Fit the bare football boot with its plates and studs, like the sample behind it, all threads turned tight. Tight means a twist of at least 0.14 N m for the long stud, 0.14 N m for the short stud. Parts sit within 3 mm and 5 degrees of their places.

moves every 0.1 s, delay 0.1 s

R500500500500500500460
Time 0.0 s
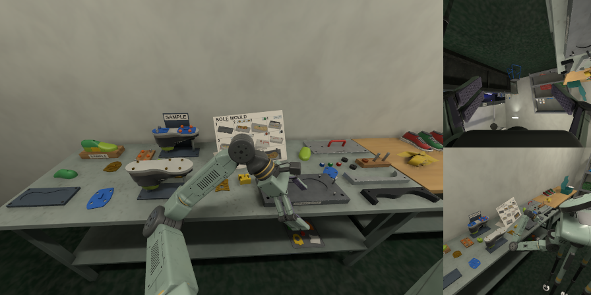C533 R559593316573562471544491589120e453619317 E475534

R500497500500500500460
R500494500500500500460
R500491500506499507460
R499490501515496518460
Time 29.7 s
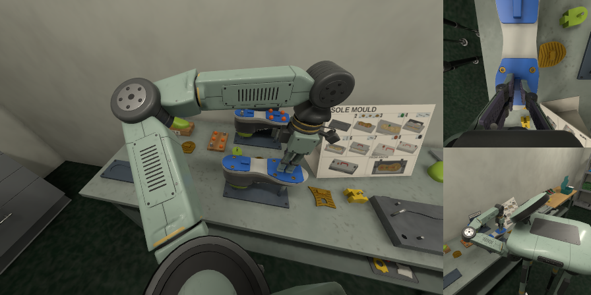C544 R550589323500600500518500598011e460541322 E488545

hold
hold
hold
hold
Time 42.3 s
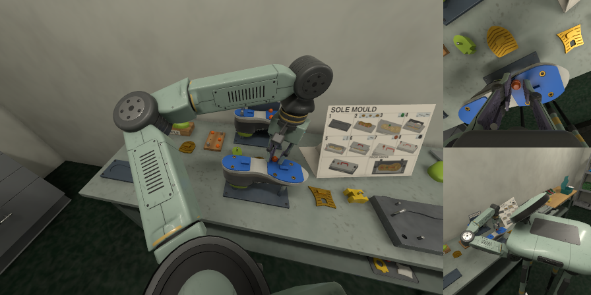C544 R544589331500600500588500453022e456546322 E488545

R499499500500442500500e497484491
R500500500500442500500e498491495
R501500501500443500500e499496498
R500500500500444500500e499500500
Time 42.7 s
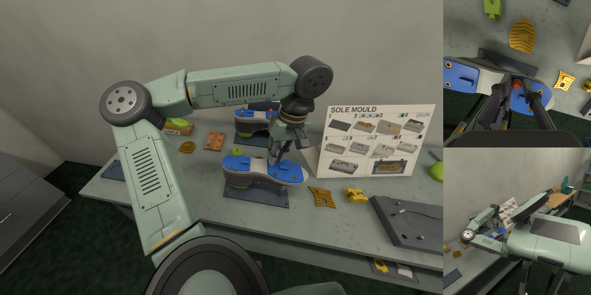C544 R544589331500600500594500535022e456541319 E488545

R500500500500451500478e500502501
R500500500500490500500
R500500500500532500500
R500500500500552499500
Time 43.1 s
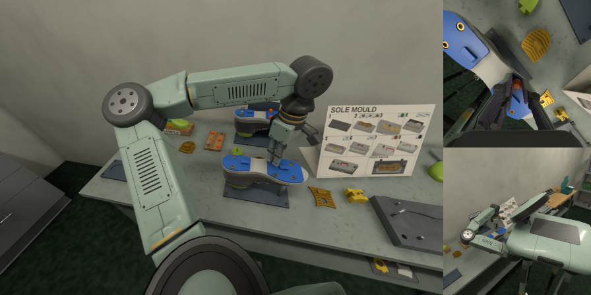C544 R544589331500600500586500551018e456545322 E488545

R500500500500556499500e502517508
R500500500500558500500e502510505
R500500500500557500500e501499500
R501500500500557500500e500499500
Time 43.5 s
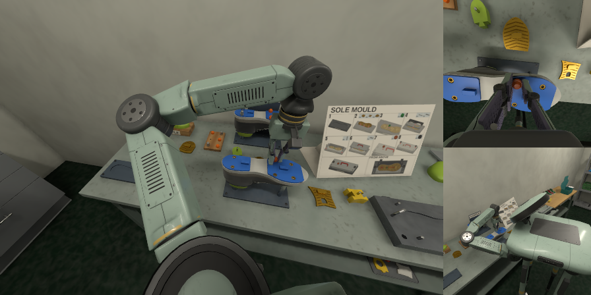C544 R544589331500600500598500481017e457550324 E488545

R501500500500549500510e500495498
R501500500500512500505
R501500500500469500500e496477488
R500499500500447500500e496475487
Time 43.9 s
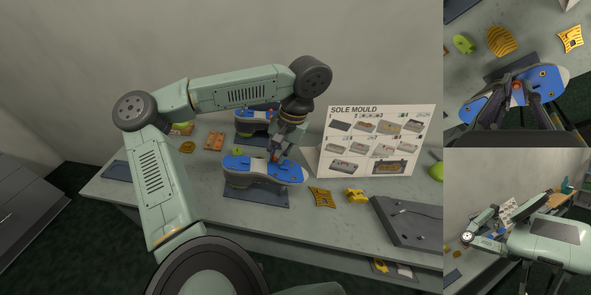C544 R544589331500600499589500454022e456545321 E488545

R499499500500443500500e498487493
R499500501500442500500e499498498
R500501501500443500500e500498498
R501500500500442500500e500500500
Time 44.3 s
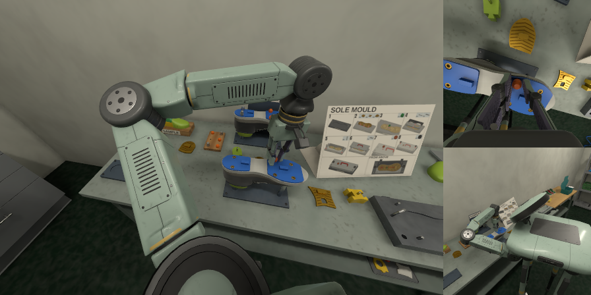C544 R544589331500600500594500534022e456541319 E488545

R500499499500450500478e500504502
R500500500500490500500
R500500500500531500500
R500500500500553500500
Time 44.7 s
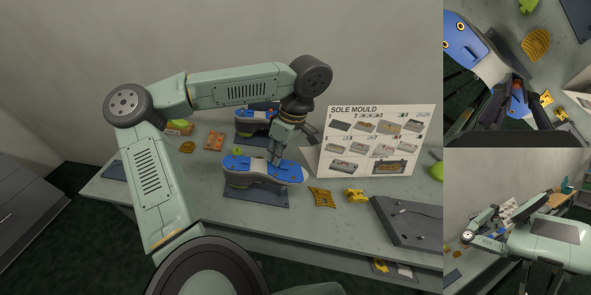C544 R544589331500600500580500560018e456543320 E488545

R500500500500557500500e503515508
R500500500500558500500e501507504
R500500500500556500500e500502501
R501500500500557500500e500498499
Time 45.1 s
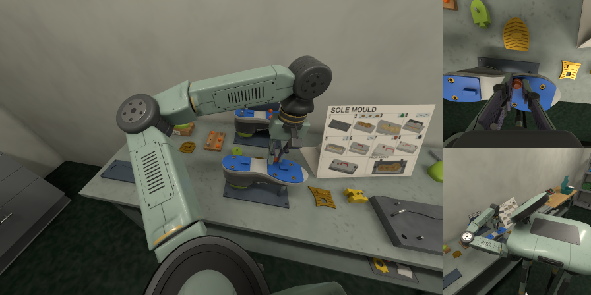C544 R544589331500600500596500471017e457550324 E488545

R501500500500550500510e499498499
R501500500500510499505
R501500500500468500500e496480490
R501500500500447500500
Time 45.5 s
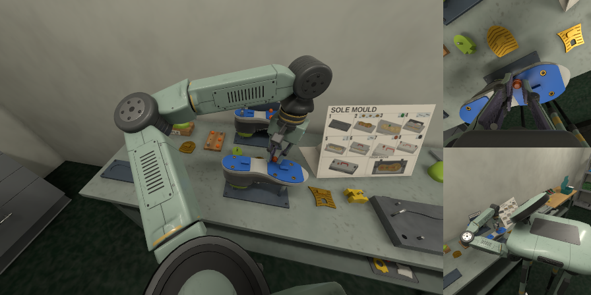C544 R544589331500600500589500454017e456546322 E488545

R501500500500443500500e497482490
R501500500500441500500e499493496
R500500501500442500500e500500500
R500500500500442500500e500502501
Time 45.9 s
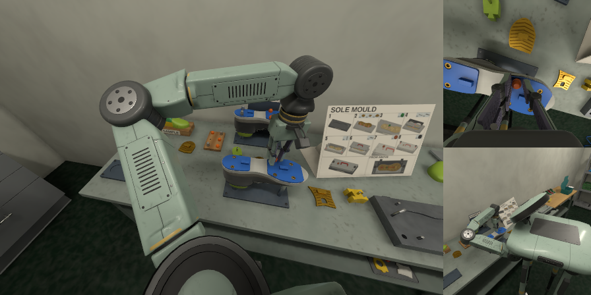C544 R544589331500600500594500534022e456542320 E488545

R500500500500450500478e500500500
R500500500500489500500
R500500500500531500500
R500500500500553500500
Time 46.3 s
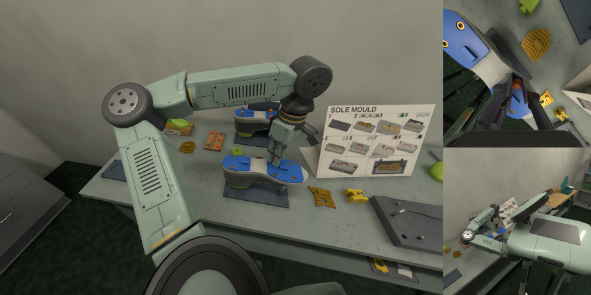C544 R544589331500600500586500551018e456545322 E488545

R500500500500557500500e503518509
R500500501500557499500e501510504
R500500501500557499500e499499499
R501500501500558500500e500501501
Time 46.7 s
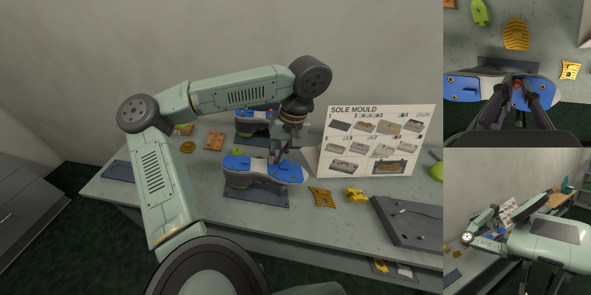C544 R544589331500600499596500472017e457550324 E488545

R501500501501554499500e499498499
R501500501500533499500
R501500501500513499500
hold
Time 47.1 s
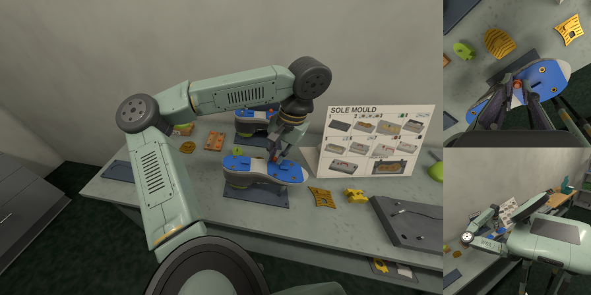C544 R544589331500600500570500428017e457550324 E488545

hold
R500500500500500500500
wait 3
R501500500500476500510
R502500501500453500505
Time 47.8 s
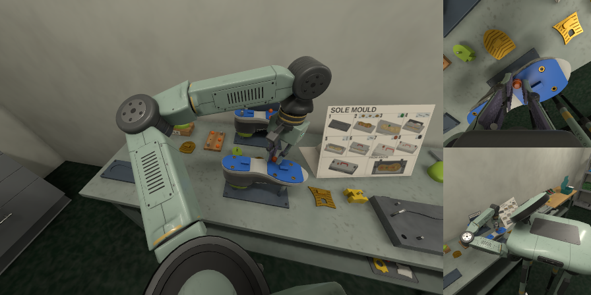C544 R544589331500600500569500428017e457550324 E488545

R501499500500443500500
R500499500500442500500e497485492
R500500500500442500500e499493496
R500501501500443500500e499499499
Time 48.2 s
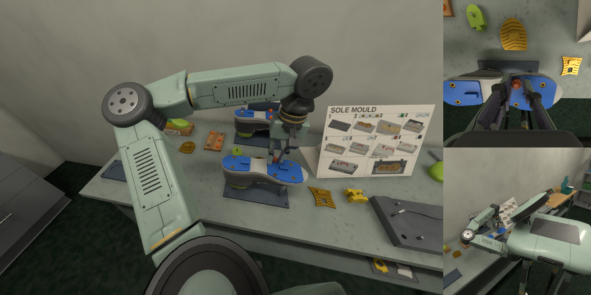C544 R544589331500600500600500504022e456542320 E488545

R500500500500443500500e499501500
R500499500500450500478e499501500
R500500500500490500500
R500500500500532500500
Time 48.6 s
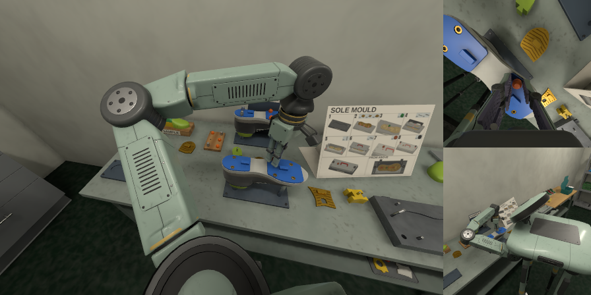C544 R544589331500600500572500569019e456543320 E488545

R500500500500553500500
R500500500500556499500e502517508
R500500500500556499500e501507503
R501500500500558500500e500499500
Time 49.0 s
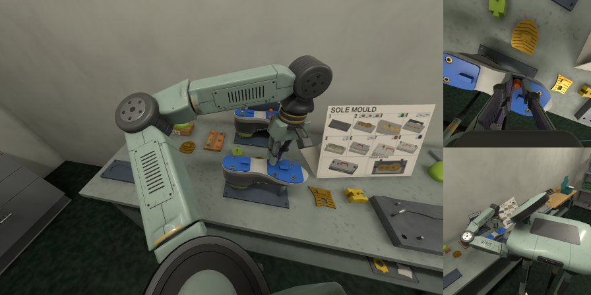C544 R544589331500600500600500503017e457550324 E488545

R501500500500558500500e501501501
R501500500500550500510e500497499
R501500500500511500505
R501500500500469500500e495477488
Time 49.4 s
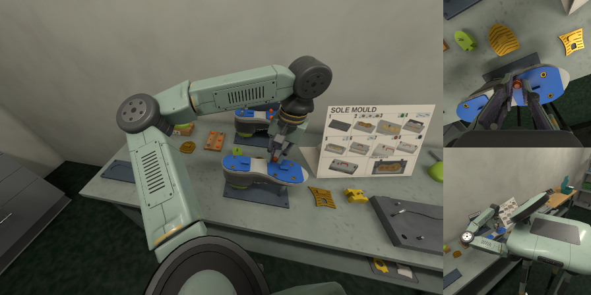C544 R544589331500600500578500438017e457549324 E488545

R500500500500447500500
R499500500501442500500e497485491
R499500500500444500500e498501500
R500500500500443499500e499501500
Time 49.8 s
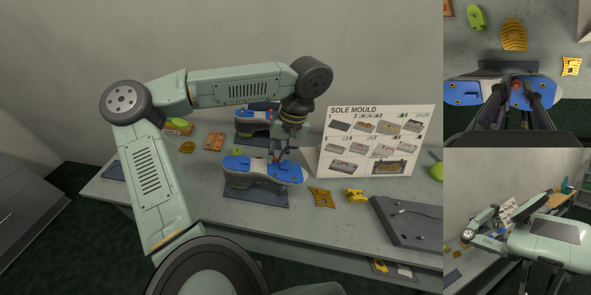C544 R544589331500600500600500494022e456541320 E488545

R501499500500442500500e501501501
R500500500500450500478
R500500500500489500500
R500500500500531500500
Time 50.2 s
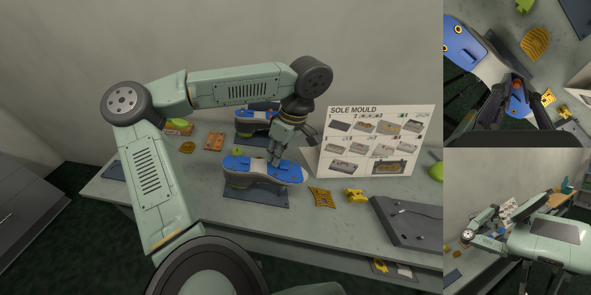C544 R545589331500600500574500567021e456541319 E488545

R500500500500553500500
R500500500500558500500
R500500500500559500500e502514507
R501500500500558499500e500500500
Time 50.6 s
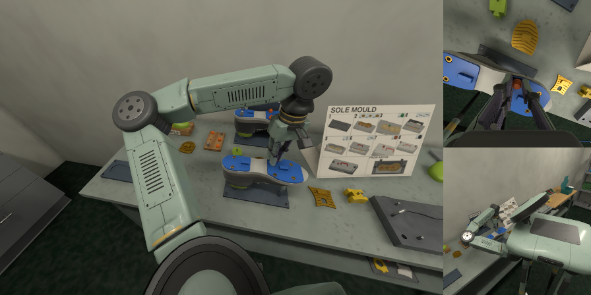C544 R544589331500600500600500503017e457550324 E488545

R501500500500558500500e500500500
R501500500500549500510e499496498
R501499500500511500506e498483492
R501500500500469500500
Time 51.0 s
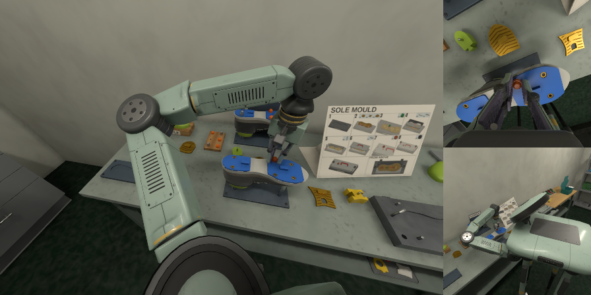C544 R544589331500600500579500438018e457549324 E488545

R500500500500447500500e496482490
R499500500500443499500e497489493
R499500500500443500500e498498498
R500500500500442500500e500499499
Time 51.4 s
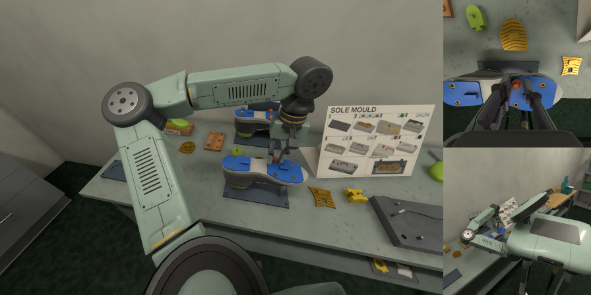C544 R544589331500600500600500493023e456542320 E488545

R501500500500443500500e500500500
R500499500500450500477e500500500
R500499500500489500500
R500500500500531500500
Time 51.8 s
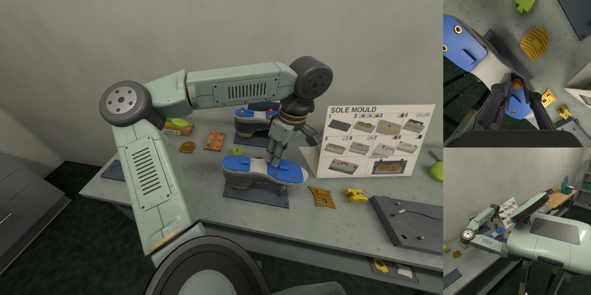C544 R544589331500600500572500569022e456542320 E488545

R500501500500553500500
R500501500500558500500e502516508
R500501501500559500500e502510505
R501501501500557500500e500504502
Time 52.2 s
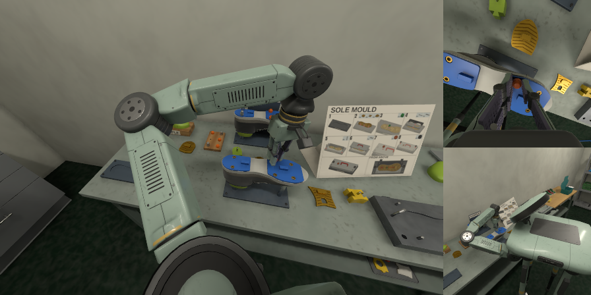C544 R544589331500600500599500512017e457549324 E488545

R501501501500558500500e500502501
R501501501500550500510e499496498
R501501501500510500505
R500500500500469500500e496478489
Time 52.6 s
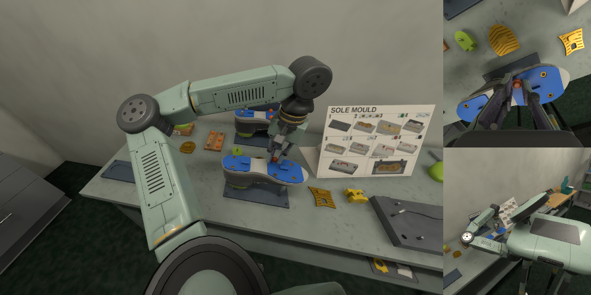C544 R544589331500600500576500435022e457548323 E488545

R500499499500447500500
R500499500500442500500e498485492
R500500500500442500500e498494496
R500500501500443499500e498499498
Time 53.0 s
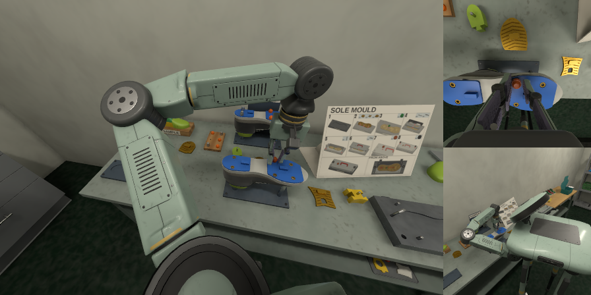C544 R544589331500600500600500504022e456541320 E488545

R500500500500443500500e499504502
R500500500500450500478e500501501
R500500500500489500500
R500500500500532500500
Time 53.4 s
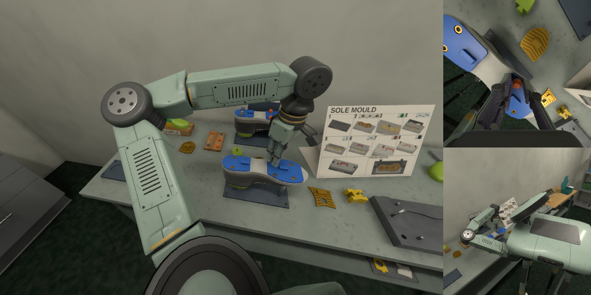C544 R544589331500600500574500567022e456542320 E488545

R500500500500553500500
R500500500500556500500e503517508
R500500500500558500500e502511505
R500500500500558500500e501504502
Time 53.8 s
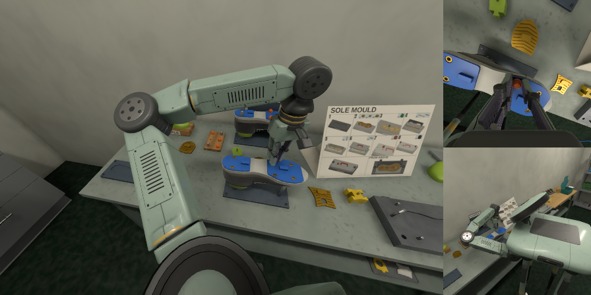C544 R544589331500600500599500513017e457549323 E488545

R501500500500557500500e500502501
R501500500500553500500e499496498
R501500500500534500500e499493497
hold
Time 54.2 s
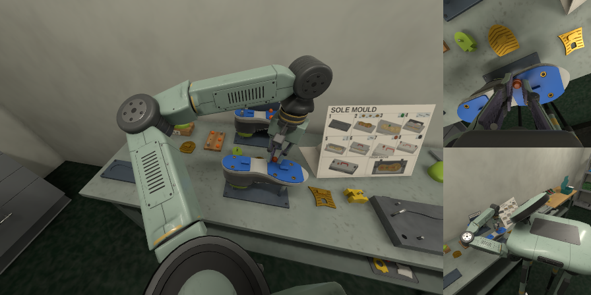C544 R544589331500600500577500436017e457550324 E488545

hold
hold
R501500500500477499510
R501500500500453499505
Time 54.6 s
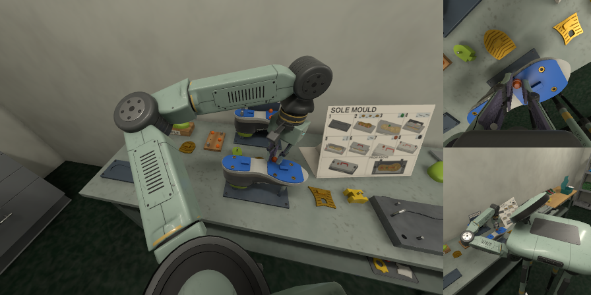C544 R544589331500600500572500430017e456547323 E488545

R501500500500444500500
R500500500500442500500e499486493
R500500500500443500500e499498499
R500500500500443500500e500502501
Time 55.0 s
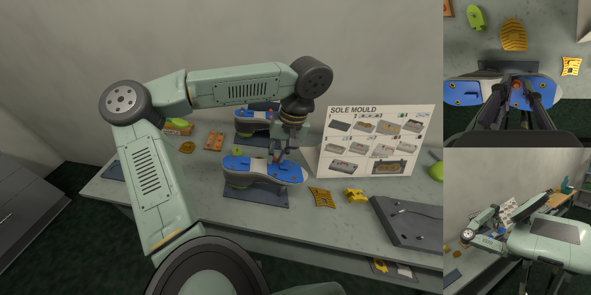C544 R544589331500600500600500503022e456541320 E488545

R500500500500442500500e500502501
R500500500500450500478e499502501
R500500500500488500500
R500500500500531500500
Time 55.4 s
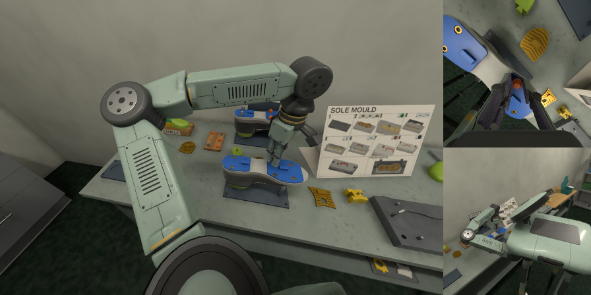C544 R544589331500600500572500569020e456543321 E488545

R500500500500553500500
R500500500500558500500e502517508
R500500500500558500500e501507503
R501500501500557500500e500500500
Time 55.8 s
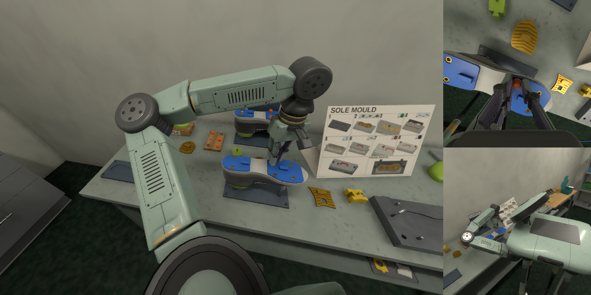C544 R544589331500600500600500503017e457550324 E488545

R501500501500558500500e500498499
R501500501500549500510e500498499
R501500501500510500505
R501500500500469500500
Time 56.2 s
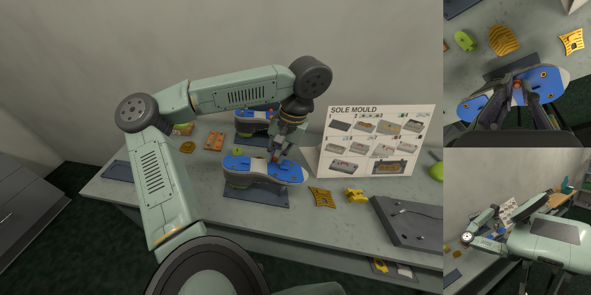C544 R544589331500600500577500436021e457548323 E488545

R499500499500447500500
R500499499500443500500e497483491
R500500500500443500500e498491495
R500500501500442500500e499498499
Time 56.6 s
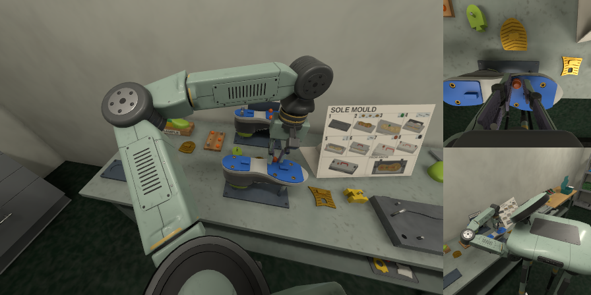C544 R544589331500600500600500504022e456541320 E488545

R500500500500442500500e499501500
R500500500500450499478e499501500
R500500500500490500500
R500500500500532500500
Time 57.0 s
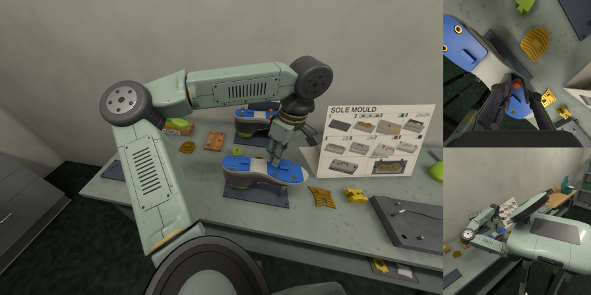C544 R544589331500600500574500567022e456541320 E488545

R501500500500554500500
R500500500500557500500e503518509
R500500500500557500500e501509504
R500500500500557500500e500500500
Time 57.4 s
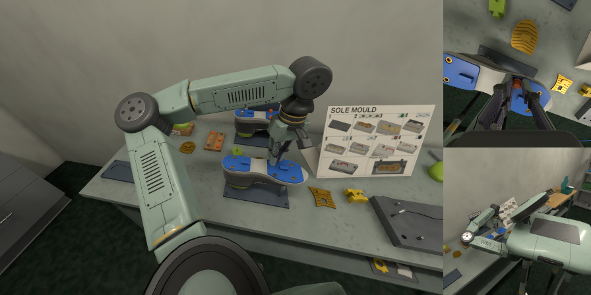C544 R544589331500600500599500512017e457549324 E488545

R501500500500558500500e500500500
R501500500500549500510e499496498
R501500500500511500505
R501500500500469500500e496477488
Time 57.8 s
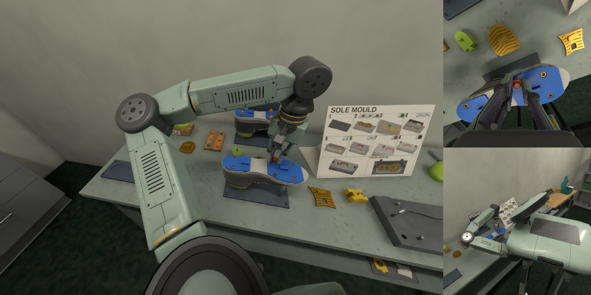C544 R544589331500600500577500436020e457548323 E488545

R500500500500447500500e496476487
R499499500500443500500e498488493
R499500500500443500500e499499499
R500500500500443500500e499498499
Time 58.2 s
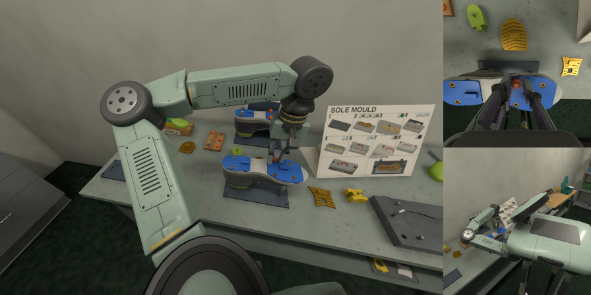C544 R544589331500600500600500504022e456542320 E488545

R501500500500443500500e500499500
R500500500500451500478e499497498
R500500500500489500500
R500500500500532500500
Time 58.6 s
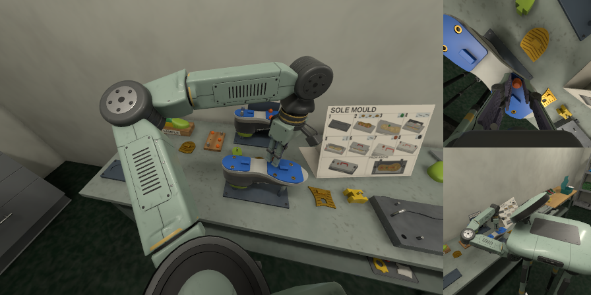C544 R544589331500600500574500567022e456541319 E488545

R500500500500553500500
R500500500500558499500e503525512
R500500500500558499500e502511505
R501500500500557500500e500500500
